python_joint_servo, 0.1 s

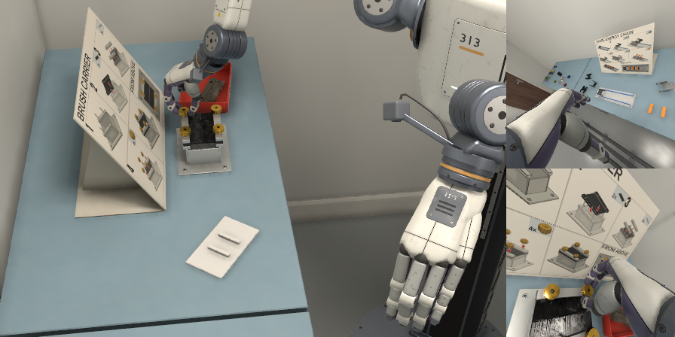R joints 33 120 -98 120 21 -41 139, 154 -649 956, 0 0 -100, 14 -99 0, 21, tips 15 28 124, 24 64 125, 6 64 125, -10 43 56, -22 42 51. L joints 94 22 -66 87 59 -97 56, 630 68 1285, 0 0 -100, -100 0 0, 96, tips 15 12 123, 21 -106 124, 4 -106 125, -13 -107 122, -28 -104 102. Torso joints 809. Camera 1237 217 1998, -63 -40 -66, -52 85 -1
right.servo_j([0.570, 2.103, -1.705, 2.103, 0.358, -0.722, 2.423])
right.gripper.move(0.021)
right.move_thumb(0.015, 0.028, 0.124)
right.move_index(0.024, 0.064, 0.125)
right.move_middle(0.006, 0.064, 0.125)
right.move_ring(-0.010, 0.043, 0.056)
right.move_little(-0.022, 0.042, 0.051)
left.servo_j([1.644, 0.392, -1.154, 1.519, 1.032, -1.697, 0.981])
left.gripper.move(0.096)
left.move_thumb(0.015, 0.012, 0.123)
left.move_index(0.021, -0.106, 0.124)
left.move_middle(0.004, -0.106, 0.125)
left.move_ring(-0.013, -0.107, 0.122)
left.move_little(-0.028, -0.104, 0.102)
torso.move(0.809)

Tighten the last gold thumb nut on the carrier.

right.servo_j([0.640, 2.146, -1.811, 2.069, 0.060, -0.524, 2.374])
right.gripper.move(0.031)
right.move_thumb(0.015, 0.023, 0.124)
right.move_index(0.024, 0.071, 0.125)
right.move_middle(0.006, 0.070, 0.125)
right.move_ring(-0.010, 0.042, 0.058)
right.move_little(-0.022, 0.042, 0.054)
